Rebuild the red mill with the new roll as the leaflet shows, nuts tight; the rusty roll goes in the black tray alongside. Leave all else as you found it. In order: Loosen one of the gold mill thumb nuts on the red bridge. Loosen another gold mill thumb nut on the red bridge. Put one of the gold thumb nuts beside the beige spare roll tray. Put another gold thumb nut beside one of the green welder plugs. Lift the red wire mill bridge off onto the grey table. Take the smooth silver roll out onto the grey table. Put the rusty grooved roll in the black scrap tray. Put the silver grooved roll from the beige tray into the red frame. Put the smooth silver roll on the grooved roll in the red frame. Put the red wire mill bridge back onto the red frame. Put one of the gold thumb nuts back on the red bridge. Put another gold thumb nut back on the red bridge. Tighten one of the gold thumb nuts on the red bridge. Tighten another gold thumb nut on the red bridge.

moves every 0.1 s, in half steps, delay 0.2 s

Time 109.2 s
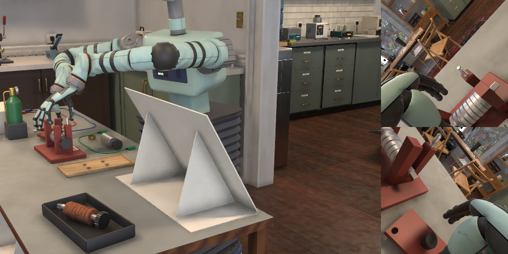C515 R369612684500600500430500428078t512494604i518585606m503585605e363562773 L392594643500600499583500555061t513497605i518423606m503423606e477542628

L584504555501502498500
L584508555
L582514553
L570540546501500498500
L553568536
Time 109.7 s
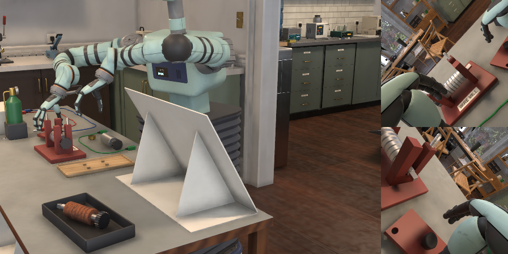C515 R369612684500600500430500428078t512494604i518585606m503585605e363562773 L412593656499600499584501555063t512498605i518423606m503423606e487535622

L528578520501502498500
L508570506
L500542500
hold
L497502503
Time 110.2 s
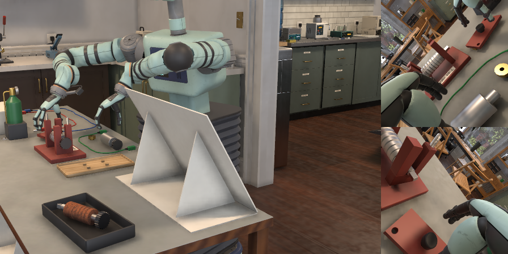C515 R369612684500600500430500428078t512494604i518585606m503585605e363562773 L427608666500600499584500554063t512498605i518423606m503423606e487544621

hold
L496506499t500499500i500501500m500502500
L498528499t500496500i500503500m500504500
L498548501i500503500m500505500
L496550501i500503500m500505500
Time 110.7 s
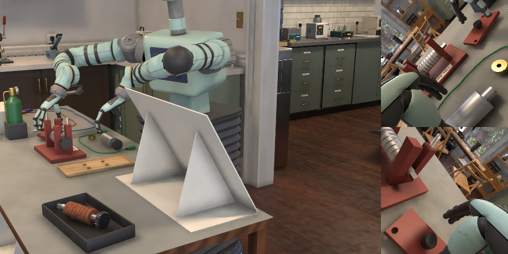C515 R369612684500600500430500428078t512494604i518585606m503585605e363562773 L427610666500600499584500554063t512498605i518423606m503423606e487546621

L496542501t500497500i500503500m500505500
L498526501t500497500i500504500m500505500
L498512499t500497500m500505500
Lt500497500i500504500m500506500e509494494
Lt500496500i500504500m500506500
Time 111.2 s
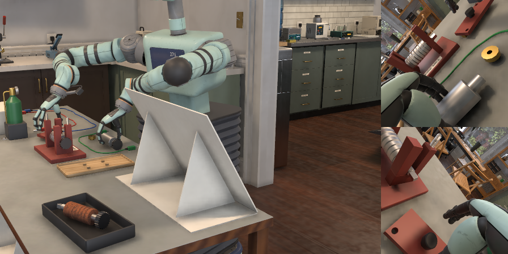C515 R369612684500600500430500428078t512494604i518585606m503585605e363562773 L427621666500600500584500554052t513494605i518428606m503431606e487554622

Li500504500m500506500
Lt500496500i500505500m500501500
Lt500496500i500505500m500501499
Lt500496500i500506500m500500499
Lt500495500i500506500
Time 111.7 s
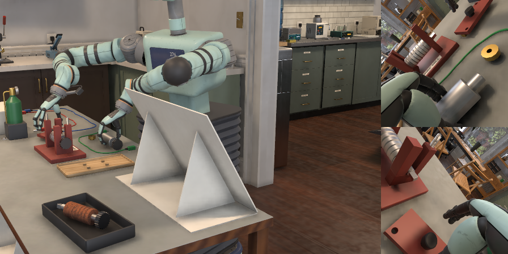C515 R369612684500600500430500428078t512494604i518585606m503585605e363562773 L427622666500600500584500554041t513489605i518434606m503437606e486554622

Lt500495500i500501500
Lt500494499i500505499m500502500
Lt502481495i499514496m500507498
Lt503469490i499522493m500511497
Lt503467487i499524491m501512496
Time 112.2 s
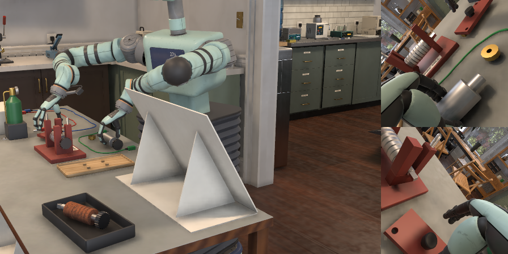C515 R369612684500600500430500428078t512494604i518585606m503585605e363562773 L427622666500600500584500554035t513485605i518438606m503437605e486554622

L496494499t503466487i500525491m501512496
L496468499
L496436499m500512496
L496410501
L496392501
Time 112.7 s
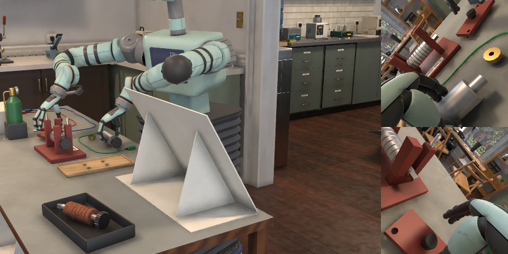C515 R369612684500600500430500428078t512494604i518585606m503585605e363562773 L427618666500600500584500554031t512483605i520440605m504439605e487552622

L489388497t506465486
L479396489499500498500
L459410478497500497500
L439424464495500497500
L422448456493500496500
